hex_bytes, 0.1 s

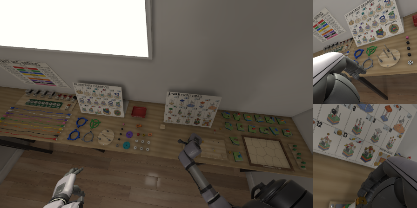R 250 855 208, -1 100 -1, 59 1 81, 10, tips 14 34 124, 22 59 126, 5 58 125, -11 40 60, -27 38 55. L -381 690 -34, 0 100 0, 47 0 -88, 96, tips 15 12 123, 26 -105 124, 5 -106 125, -16 -106 122, -40 -102 103. Base. Head -28 58. Camera 961, 0 85 53, 100 0 0

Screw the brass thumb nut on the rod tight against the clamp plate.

7FE8097FC804811ACAFFF7FF80D80080080080080080080080080080080080D7F7800800800800800800000800800800800800800800800800800800800800800800800800800800800
